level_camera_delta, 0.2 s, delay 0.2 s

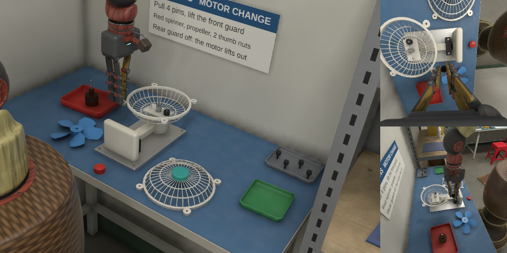R -132 616 1087, -1 100 -1, -59 -2 -81, 15. Base. Camera 1565, 5 54 84, 100 -9 0

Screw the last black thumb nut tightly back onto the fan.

R563498567501504499485 B500500500
